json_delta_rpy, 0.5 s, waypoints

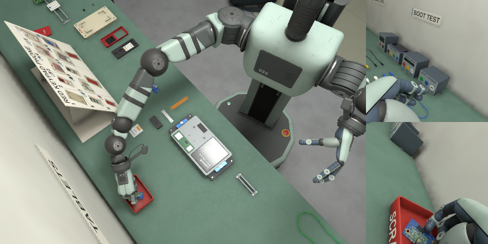R 705 -208 849, 16 31 -94, 74 59 32, 10, tips 14 23 90, 15 55 92, 6 38 53, -9 36 46. L 417 193 1158, 59 -64 -48, -69 -72 11, 81, tips 13 10 103, 18 -89 104, 3 -89 105, -11 -90 102. Base. Camera 759 46 1911, -32 -23 -92, -53 85 -2

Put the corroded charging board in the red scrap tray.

{"right": {"position": {"x": 0.2, "y": 0.0, "z": 0.2}, "rotation": {"roll": 0.1, "pitch": -0.1, "yaw": 0.0}, "grip": 0.12, "thumb": {"thumb_x": -0.5, "thumb_y": -0.5, "thumb_z": 0.0}, "middle": {"middle_x": 0.0, "middle_y": 0.1, "middle_z": 0.0}, "ring": {"ring_x": 0.0, "ring_y": 0.0, "ring_z": -0.1}}, "left": {"position": {"x": -0.5, "y": 0.0, "z": 0.4}, "rotation": {"roll": 0.0, "pitch": -0.2, "yaw": 0.0}}, "base": {"forward": -0.1, "left": 0.0, "turn_left": 0.0}}
